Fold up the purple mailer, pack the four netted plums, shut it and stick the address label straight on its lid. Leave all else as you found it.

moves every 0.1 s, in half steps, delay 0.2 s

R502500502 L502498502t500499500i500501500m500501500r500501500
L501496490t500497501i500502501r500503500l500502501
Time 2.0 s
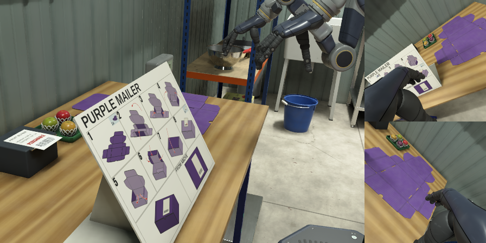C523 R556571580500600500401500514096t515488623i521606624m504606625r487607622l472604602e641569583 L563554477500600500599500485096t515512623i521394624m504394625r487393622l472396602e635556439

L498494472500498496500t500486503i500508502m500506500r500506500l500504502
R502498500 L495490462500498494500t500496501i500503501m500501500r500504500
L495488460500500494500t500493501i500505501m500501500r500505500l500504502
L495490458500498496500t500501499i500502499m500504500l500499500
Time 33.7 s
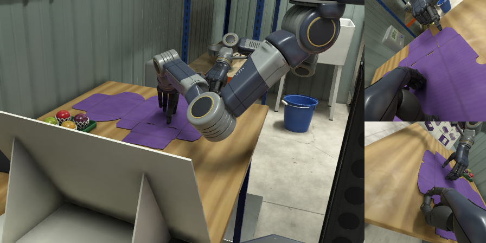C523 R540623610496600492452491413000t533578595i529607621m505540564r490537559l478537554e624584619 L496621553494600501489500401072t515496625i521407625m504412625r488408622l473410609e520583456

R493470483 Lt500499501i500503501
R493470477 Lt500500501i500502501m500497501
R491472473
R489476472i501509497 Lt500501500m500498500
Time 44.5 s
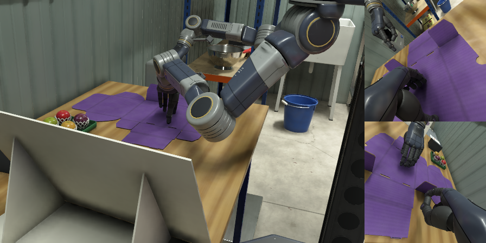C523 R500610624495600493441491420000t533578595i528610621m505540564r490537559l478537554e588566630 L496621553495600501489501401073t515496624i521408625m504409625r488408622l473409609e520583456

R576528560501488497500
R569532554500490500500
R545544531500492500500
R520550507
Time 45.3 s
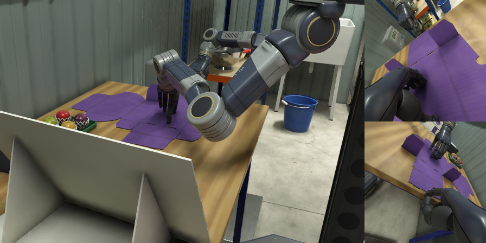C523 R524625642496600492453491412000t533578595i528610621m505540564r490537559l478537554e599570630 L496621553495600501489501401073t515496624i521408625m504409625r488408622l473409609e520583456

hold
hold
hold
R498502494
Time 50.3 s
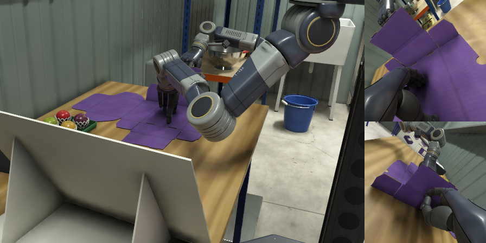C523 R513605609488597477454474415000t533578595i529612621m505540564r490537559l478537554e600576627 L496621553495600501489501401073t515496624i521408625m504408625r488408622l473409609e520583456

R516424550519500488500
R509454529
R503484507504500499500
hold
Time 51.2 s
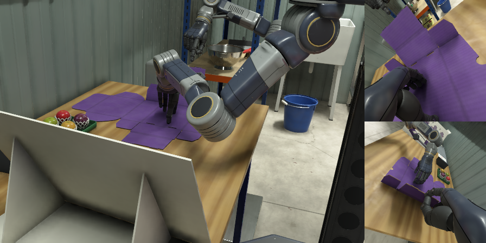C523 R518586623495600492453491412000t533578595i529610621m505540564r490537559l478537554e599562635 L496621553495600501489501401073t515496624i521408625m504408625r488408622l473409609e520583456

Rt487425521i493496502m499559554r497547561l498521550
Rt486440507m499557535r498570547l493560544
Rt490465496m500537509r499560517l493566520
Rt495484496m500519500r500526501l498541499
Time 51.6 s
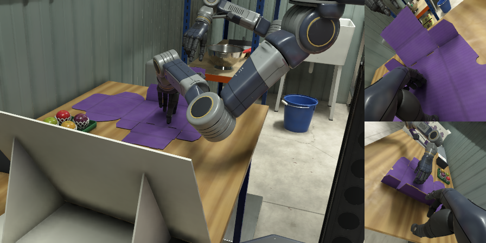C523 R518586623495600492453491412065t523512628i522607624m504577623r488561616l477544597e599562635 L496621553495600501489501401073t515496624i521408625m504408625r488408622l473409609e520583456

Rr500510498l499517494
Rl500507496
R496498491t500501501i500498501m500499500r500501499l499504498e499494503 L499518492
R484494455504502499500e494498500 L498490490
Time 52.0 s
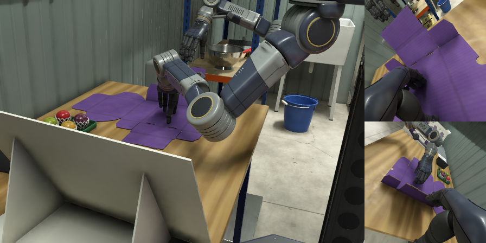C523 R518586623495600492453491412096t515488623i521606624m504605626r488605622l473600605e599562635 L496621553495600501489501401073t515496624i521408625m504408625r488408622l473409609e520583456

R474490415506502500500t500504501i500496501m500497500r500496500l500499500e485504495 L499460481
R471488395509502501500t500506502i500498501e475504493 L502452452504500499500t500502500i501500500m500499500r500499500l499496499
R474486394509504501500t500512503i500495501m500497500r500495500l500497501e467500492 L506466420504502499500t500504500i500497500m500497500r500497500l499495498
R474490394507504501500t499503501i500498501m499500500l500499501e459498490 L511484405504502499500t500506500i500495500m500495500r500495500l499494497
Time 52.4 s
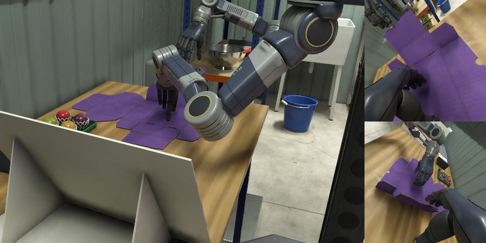C523 R513585611496600496452494413096t515490624i521602625m504603625r488603622l472601604e597562635 L495616551495600501489500401074t515497624i521409626m504408625r488408622l473409609e519582455

R471496397507502501500t500509501i500493501m500497500r500495500l500497502e454494488 L510494403503502497500t500504500m500497500r500497500l500496498
R471512406t500497499i500498500m500497500r500498500 L510498403503502497500t500505500i500495500m500495500r500495500l500496498
R473530416503500501500t500499499i500498499m500495500r500496500l500498501 L509498404503502497500t500504500i500496500m500496500r500496500l500499500e557510444
R478544425t500498498i500499499m500495500r500496500l500498501 L509498404502502495500t500505500i500495500m500494500r500494500l500498499e557506449
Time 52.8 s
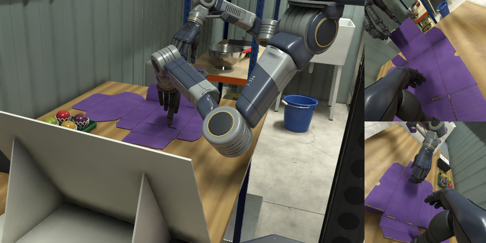C523 R508584591496600501450499413087t515498626i521599626m504602625r488599622l472600605e589561633 L497613533496600504488503401083t515502624i521404626m504404625r488404622l472403606e529585441

R481552432i500497499m500495500r500496500 L510496401502502495500t500504500l500497498e558504457
R485570446t500503500i500496500m500495500r500497500l500498501 L510496401503504497500t500504499i500496499m500495500r500495500l500496498e558502462
R489588461t500505501m500499500l500497501 L509502404503504497500t500503499i500497499m500496500r500496500l499494497e554502467
R494600481t500515501i500493501m500496500 L508520417t500503499i500497499m500496500r500497500l499494497e549506478
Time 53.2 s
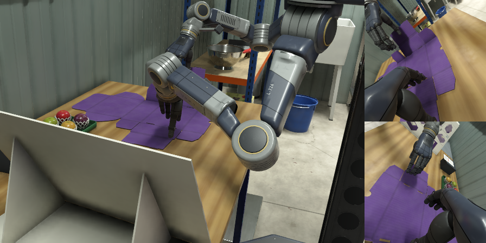C523 R502594573496600503450500413080t515499624i521594625m504595625r488594622l472596606e581564628 L499612509499600507487507401096t515508624i521397625m504398625r487397622l473402606e543587431

R500596496t500503500i500498500m500499500 L508536434501502497500m500498500e545508488
R503560501t500508500i500495500m500496500 L505526464
Rt499493499i500503500m500501500 L502508488499500498500
R503500501m500501500
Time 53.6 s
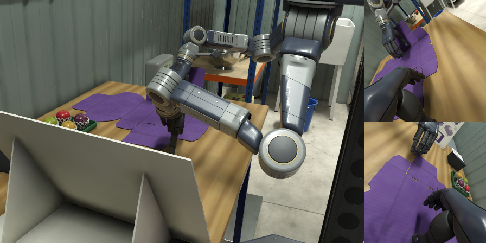C523 R501615569496600503450500414068t515508625i521589626m504592625r488592622l472594607e583574623 L501617492501600510485510402096t515512623i521394624m504394625r487394622l472396602e555589426

Rm500501500 L503500501
hold
hold
R503498501
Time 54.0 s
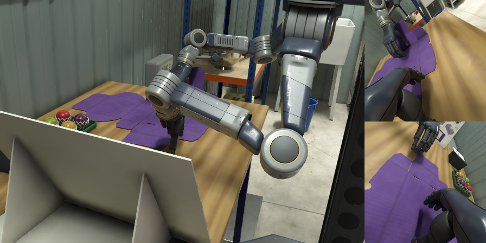C523 R501616569495600503450500413074t515502624i521592626m504592625r488592622l472594607e584575622 L501617492502600509485509402096t515512623i521394624m504394625r487393622l472395602e556589425

hold
R503498501
hold
R503498501
hold
Lt505498501i500498499
Lt532479502i501487494m500492499r500497499
Lt556448490i503477488m500478495r499488496l498496498
Lt553421470i505467476m500465486r497479490l494491493
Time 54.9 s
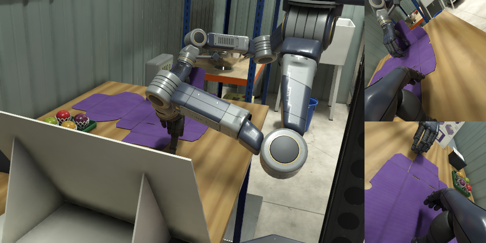C523 R501615569495600503450500413075t515502624i521592626m504592625r488592622l472594607e584575622 L501617492502600509485509402096t518511624i521394624m504393625r487393622l472395602e556589425

Lt518412454m500469484r496470481l490484485
Lt485432460i503485486m501480487l490485485
Lm501490491r498489491l494490489
Lt485487494i501499499m500497496
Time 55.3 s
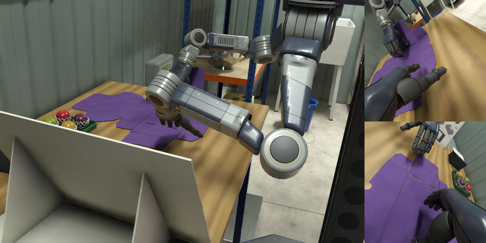C523 R501615569495600503450500413075t515502624i521592626m504592625r488592622l472594607e584575622 L501617492502600509485509402046t578420588i525363605m504356611r484366608l465385594e556589425

Lt494502505i501503503m500524515r500510508l499498497
Lt494511513i502513511m500580515r503555519l502521513
Lt486517516i503518513m501604475r506595492l510564509
Lt476518513i502523513m501578445r506586451l516580476
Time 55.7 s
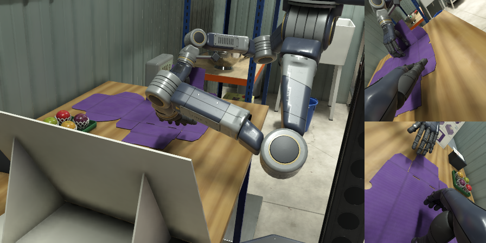C523 R501615569495600503450500413075t515502624i521592626m504592625r488592622l472594607e584575622 L501617492502600509485509402024t558399577i527363604m504356610r483362605l461380589e556589425

Lt477510506i501515507m501530450r503545443l512555453
Lt486505501i499511504l507517458
Li500502500m500500493l503501485
Lt500505496i501497498m500499495r500499494l501499495
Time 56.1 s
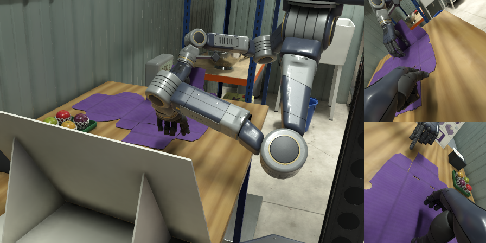C523 R501615569495600503450500413075t515502624i521592626m504592625r488592622l472594607e584575622 L501617492502600509485509402000t535413600i528392623m505461571r490464567l477463565e556589425

R502510499 L503506501t499502498i501495497m500499496l501500497
R504528499 L503520503i501495497m500499497r500500498l500500498
R503538497 L504532505t499501499i501495497r500499499l500500499
R502536499 L504534505t499501499i501495497
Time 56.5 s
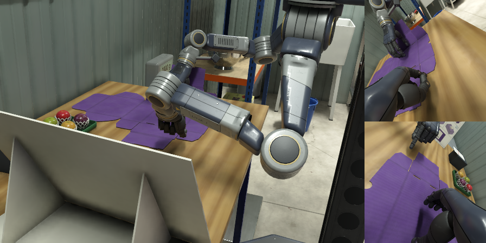C523 R501617569495600503450500414075t515502624i521592626m504592625r488592622l472594607e584575622 L501618492502600509485509402000t534421595i528395624m506460565r490463560l478463555e556589426

R502524499 L506526509i501496497
Ri500501499 L505512513i500496497
R503522503501500497500t501500500 L504504516498500501500i500496497
L505504517i501496497
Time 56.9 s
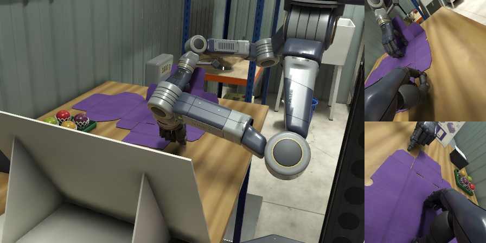C523 R501621569494600502450499414075t514502624i520591626m504592625r488592622l472594607e585578620 L502624494501600510485510402000t533422594i528393624m506460564r490462559l478463555e559591428

Rt502501500i501502500 L506504515i501496496
hold
Li501496495
Rt502501501i501502500 L501502504
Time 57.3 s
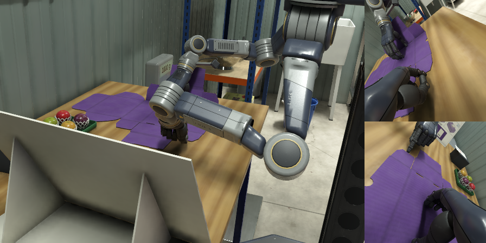C523 R501621569495600502450499414075t514501624i521591625m504592625r488592622l472594607e585578620 L503624496501600510485510402000t533422594i528392623m506460564r490462559l478463555e559592429

Li501498498
Rt503501501i501503500m499500500 L501498504i501497498
L502496506i501496498
Rt503501501 L502494506i501497499
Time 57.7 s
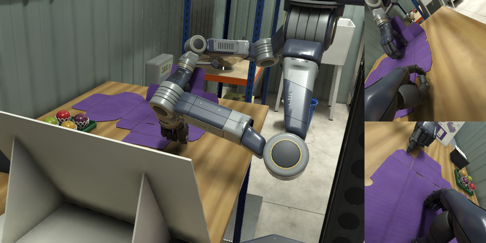C523 R501621569495600502450499414075t514501624i521591625m505592625r488592622l472594607e585578620 L503625496501600509485509402000t533422594i529392620m506460564r490462559l478463555e559592429

Ri501503501 L501490504i501494499
Rm499500501 L501484504i501496500
Rt502501500 L504480505i501495499
Rt501501500i500499500m500499500 L503476507i500496500
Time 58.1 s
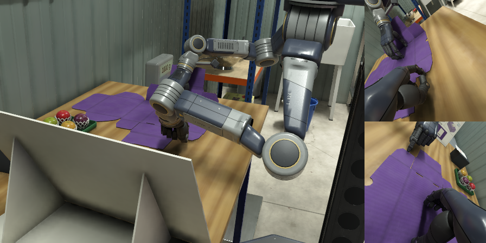C523 R501621569495600502450500414074t515502625i522591626m504592625r488592622l472594607e584577620 L502623497501600509485509401000t533422594i529393620m506460564r490462559l478463555e558592429

Rt500508500i499495499m501497499 L504472511
Rt501516500i499491500m501495499 L506470515
Rt501517500 L507470519i500495499
Rt501513500i500494500m500499500 L507472523
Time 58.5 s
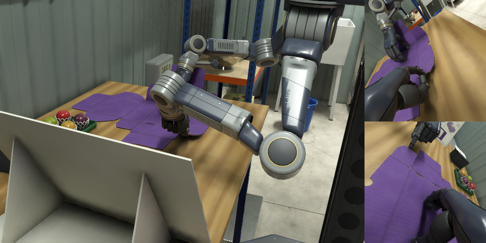C523 R501621569495600502449499414074t514502625i521591625m504590625r488592622l472594607e585578620 L503618498501600508485509401000t533422594i528394622m506460564r490462559l478463555e556591428

R503522501t501509500i500495500m500501500 L508474525i501493498e484492498
Rt501505500i500497500m500502500 L505486513504500499500i501490497e496496495
Rt500502500m500502500 L497502488508500499500
Rt500500501i500499501 L490524470513500499500i502488496
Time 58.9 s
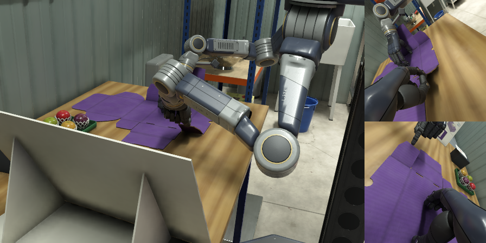C523 R501621569495600503449500414069t515506624i521591625m504588625r488592622l472594607e584577620 L504613501501600509485509401000t533422594i528396623m506460564r490462559l478463555e553590428

Ri500500501m500502501 L487546462516500498500i501497499
Rt500499500 L491558473518500497500i500503501
Rt500498500m500501500 L497558493518500497500i499503501
L501544508514500497500i499504501
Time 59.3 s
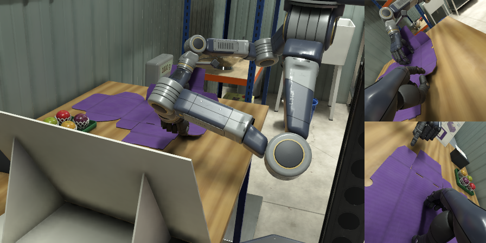C523 R501621569495600502449500414069t515506625i521590626m504590625r488592622l472594607e584577620 L502618496502598518485518403000t533422594i530384619m506460564r490462559l478463555e559592429

Rt500498500 L506522519510500498500
Ri500501500 L506502521510500498500
L506486519512500497500
Rt500497500 L507474519508500499500
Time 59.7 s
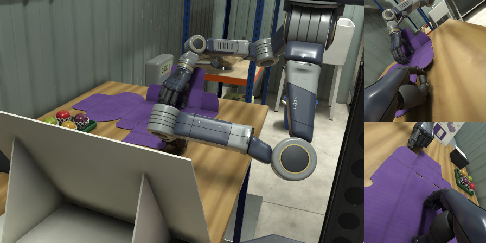C523 R501621569495600502449499414070t515506625i521590626m504591625r488592622l472594607e584577620 L503627498505595530486531406000t533422594i529390621m506460564r490462559l478463555e564596434

L509466522504500500500e499498498
L510464530500500500500
L515466542494500500500i501499500
L518472555488500503500
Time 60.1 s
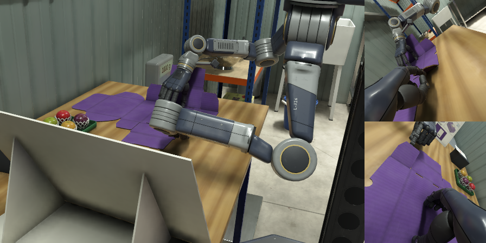C523 R501621569495600502449499414070t515505624i521590626m504591625r488592622l472594607e584577620 L504621502505593535486536408000t533422594i528391622m506460564r490462559l478463555e565596435

L522484565482500503500
L522496565480500504500i500498499
L520508559482500503500
L514518546486498503500e475498508
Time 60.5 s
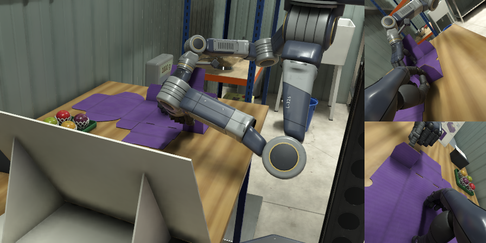C523 R501621569495600502449499414070t515505624i521590626m504591625r488592622l472594607e584577620 L508616514504597525485526404000t533422594i529391622m506460564r490462559l478463555e560596435

L510526530
L507524517498500501500
L503512507
hold
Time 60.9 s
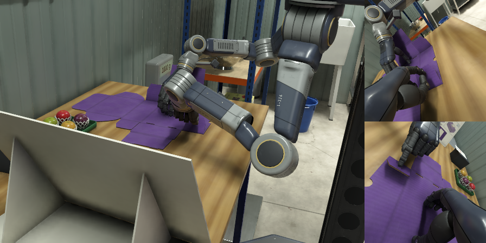C523 R501621569495600502450499414070t515505624i521590626m504591625r488592622l472594607e584577620 L511621522502598517486518403000t533422594i529390621m506460564r490462559l478463555e555596437

hold
L494470481498500501500
L488442460496500500500
L481438443492500501500
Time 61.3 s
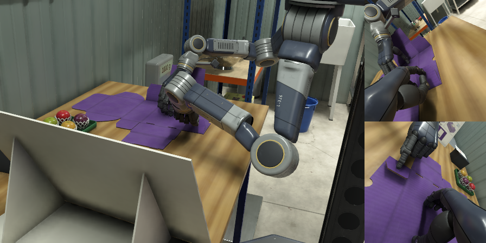C523 R501621569495600502449499414070t515505624i521590626m504591625r488592622l472594607e584577620 L511621522502598517485517403000t533422594i529389621m506460564r490462559l478463555e556596438

L473450438490498502500i500501500
L451470449489496500500
L429490468491494499500
L413508488496492500500e447470496
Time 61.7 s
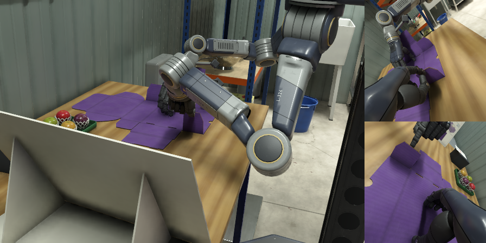C523 R501621569495600502449499414070t515505624i521590626m504591625r488592622l472594607e584577620 L506609510501599511487511402000t533422594i529390621m506460564r490462559l478463555e551591432

L405520500500490500500e448474504
L404524502501490502500e447476513
L405522504501490502500
L405522504501488502500
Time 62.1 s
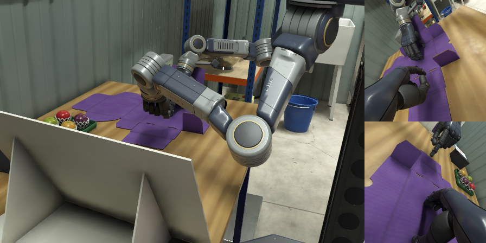C523 R501621569495600502449499414070t515505624i521590626m504591625r488592622l472594607e584577620 L486611507501600509493509401000t533422594i529390621m506460564r490462559l478463555e539584430

L405524504498488501500
L406526503498490501500
L416528506501490502500
L447540508e474488526
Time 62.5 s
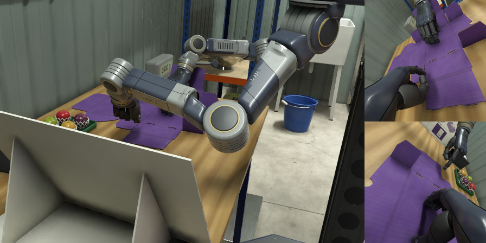C523 R501621569495600502449499414070t515505624i521590626m504591625r488592622l472594607e584578620 L465616507501600509501509400000t533422594i529390621m506460564r490462559l478463555e527579436

L477546512
L497532514499498503500
L504512516
L507502517
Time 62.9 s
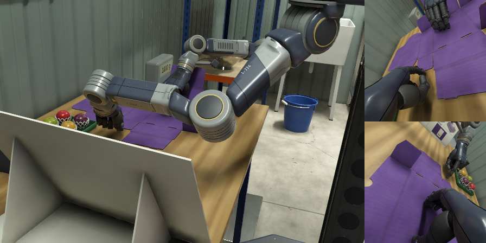C523 R501621569495600502449499414070t515505624i521590626m504591625r488592622l472594607e584577620 L455624509500600509504509401000t533422594i529390621m506460564r490462559l478463555e520576442

L507502517i500501501
L504502511
hold
Li501497499
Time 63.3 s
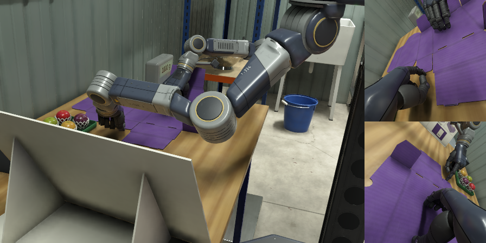C523 R501621569495600502450499414070t515505624i521590626m504591625r488592622l472594607e584577620 L456624512499600509505509401000t533422594i528393622m506460564r490462559l478463555e520577443

Li501496499
hold
L501502504i501495498
L502500506i501496498
L502496506
L501490504i502493497
L501484504
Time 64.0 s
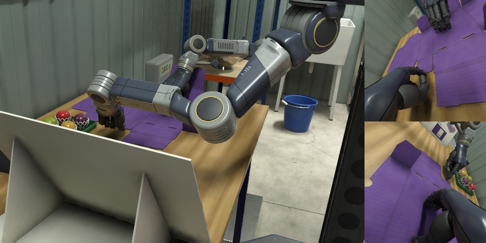C523 R501621569495600502449499414070t515505624i521589626m504591625r488592622l472594607e584578620 L456624512499600509505509401000t533422594i528394623m506460564r490462559l478463555e520577443

R504522505502500499500 L504480505i502492497
L506474509i502492497
L505470513
L507470519i502491497
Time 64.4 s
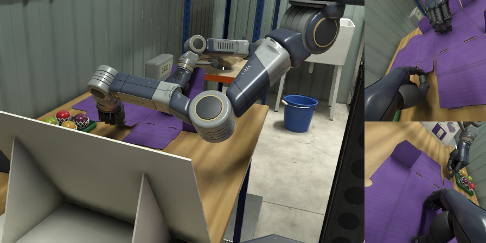C523 R501621569495600502449499414070t515505624i521590626m504591625r488592622l472594607e585578620 L456620512499600509505509401000t533422594i528393622m506460564r490462559l478463555e520577443

L510472524i502491496
L509474529i503490496
L508482525
L503496503504502500500i503489495
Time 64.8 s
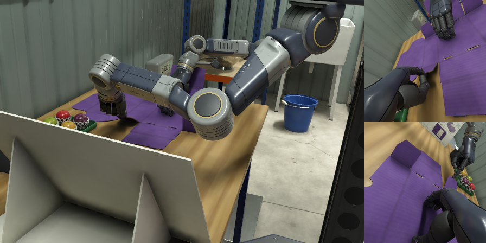C523 R501621568495600502449499414070t515505624i521589626m504591625r488592622l472594607e585578620 L457614515499600509505509401000t533422594i528393622m506460564r490462559l478463555e519575442

L495516478511502500500e513508488
L490540465514500498500i501495497
L488554466515500500500i498504502
L494560481518500501500i498507504
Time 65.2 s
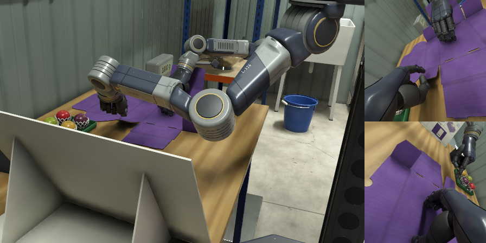C523 R501621569495600502449499414070t515506624i521590626m504591625r488592622l472594607e584577620 L457614514499599515505515401000t533422594i531382618m506460564r490462559l478463555e520576442

L500554500518500501500i498507503
L506534515513500501500i499504502
L506510521509500501500
L506492521511500500500
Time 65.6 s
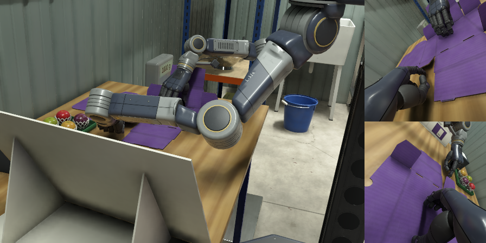C523 R501621569495600502449499414070t515506624i521590626m504591625r488592622l472594607e585577620 L456626511499596528504528404000t533422594i529389621m506460564r490462559l478463555e524582444

L506482519512500502500
L508472520507500501500
L509464527
L512464536497500499500e492492497
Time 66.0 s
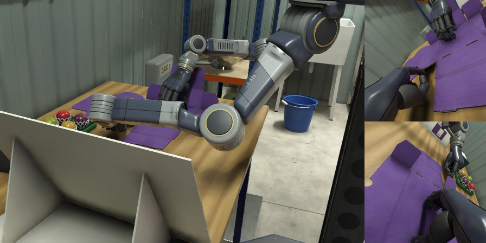C523 R501621569495600502449499414070t515506624i521590626m504591625r488592622l472594607e585577620 L457624516498594535504535407000t533422594i529390622m506460564r490462559l478463555e526584445

L517468547491500499500i500499499e487488499
L520478559485500500500e480486508
L523488568480500499500i501498499
L521502563480500499500
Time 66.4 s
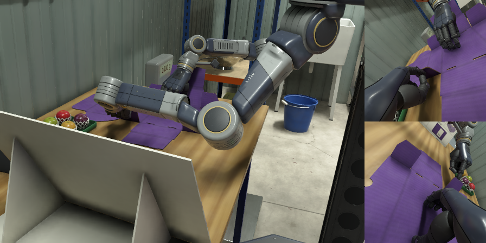C523 R501621569495600502449499414070t515505624i521590626m504591625r488592622l472594607e585577620 L460617524498595531504532405000t533422594i528391622m506460564r490462559l478463555e525583445

L517514553482500499500i501498499
L513524538489500500500
L510528524
L504518511
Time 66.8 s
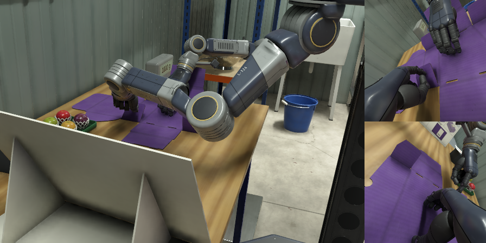C523 R501621569495600502449499414070t515505624i521590626m504591625r488592622l472594607e584578620 L464618536499598518504518402000t533422594i529390621m506460564r490462559l478463555e519580450

L501506504
hold
Li500500501
Li500501501
Li500501501
L496484491497500499500
L488454470496500500500
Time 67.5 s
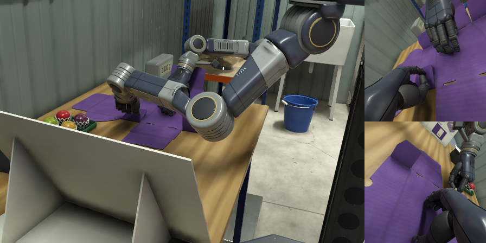C523 R501621569495600502449499414070t515506624i521590626m504591625r488592622l472594607e584578620 L465621538499598518504518402000t533422594i529389621m506460564r490462559l478463555e520581452

L482438449492500501500i500499500e483466468
L477440434489500500500i500500499e481460464
L486460422488502498500e494472464
L498486410493506499500i500501500e513492458
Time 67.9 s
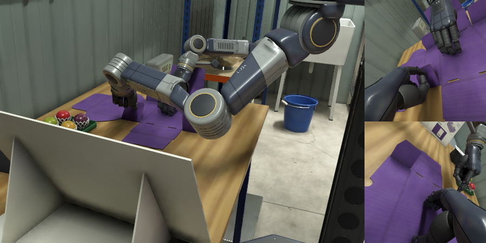C523 R501621569495600502449499414070t515506624i521590626m504591625r488592622l472594607e584577620 L462613532499599515504515401000t533422594i529390622m506460564r490462559l478463555e518577448

L513508404496510500500e529506454
L521520403497512499500e538512455
L524526404499512498500
L524528404499514498500
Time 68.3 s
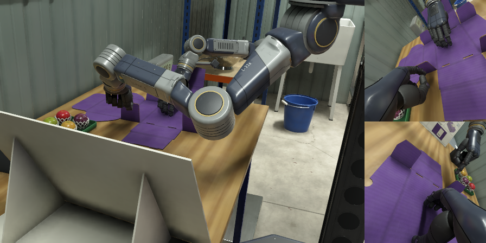C523 R501621569495600502449500414070t515506624i521590626m504591625r488592622l472594607e584578620 L462609512499600509500509400000t533422594i529390621m506460564r490462559l478463555e520574438

L524528404500514500500
L525530406500512500500
L521536429499510498500e528506478
L514548466e517506493
